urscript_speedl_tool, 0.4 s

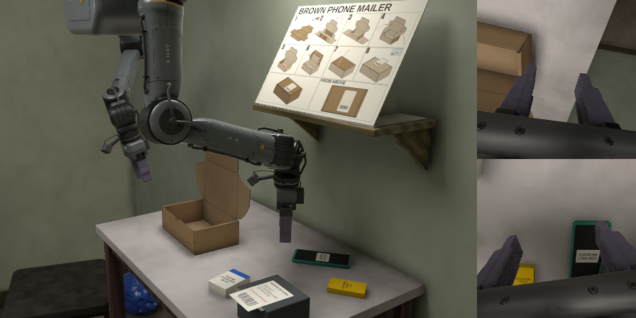R 123 508 1199, 0 100 0, 7 0 100, 92. L -305 454 1512, 26 96 6, -51 8 86, 50. Base. Camera 616, 0 25 97, 100 0 0

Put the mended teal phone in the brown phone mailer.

speedl(in_tool([-0.186, 0.079, 0.059, 0.00, 0.01, 0.42]), a=5) # right
rq_move(6) # right
speedl(in_tool([0.000, 0.000, 0.000, 0.00, 0.00, 0.00]), a=5) # left
rq_move(120) # left
set_base([0.000, 0.000, 0.000])
